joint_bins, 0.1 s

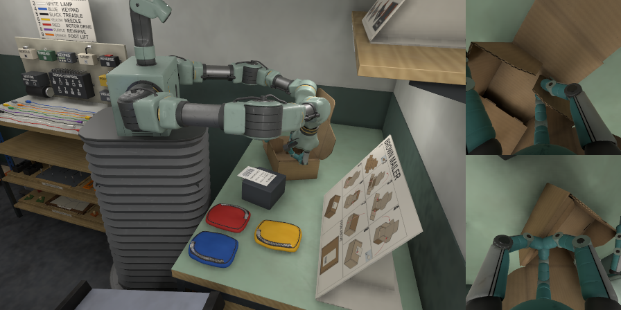R joints 96 26 -106 82 -90 76 113, 559 -70 87, -3 33 -94, -9 94 33, 0, tips 0 -6 132, 5 2 132, -5 4 133. L joints 86 20 -92 68 -120 111 87, 560 119 48, -18 -3 -98, 26 96 -7, 68, tips 0 4 145, 97 -55 128, -4 -9 146. Torso joints 309. Base. Camera 303 -1028 645, 1 87 -49, 100 -1 1

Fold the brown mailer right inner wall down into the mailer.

132 122 123 127 124 133 131 38 128 128 128 128 128 128 128 128 128 128 128 128 128 128 128 128 94 128 128 128 128 128 128 128 128 128 128 128 128 128
